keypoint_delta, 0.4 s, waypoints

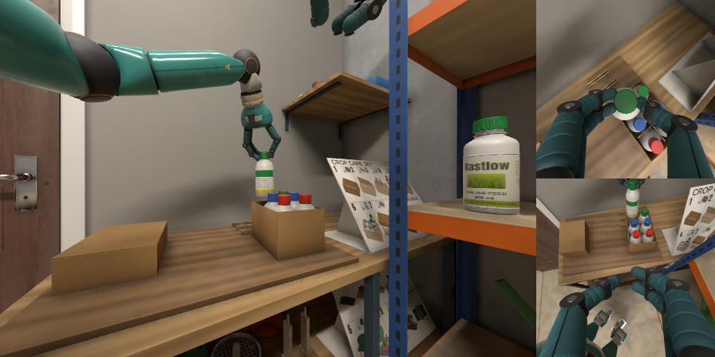R 71 -176 188, -20 78 60, 95 0 31, 15, tips 0 -16 145, 12 16 147, -12 16 147. L -13 -76 559, 18 83 53, 95 -1 -31, 24, tips 0 22 145, 12 -19 146, -12 -19 147. Base. Head 23 0. Camera 197, 0 0 100, 100 0 0

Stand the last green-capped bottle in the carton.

R500500500496500498505500501t500500500i500500500m500500500 L498569502490500502517501493t500488496i500508497m500509497 B500500500
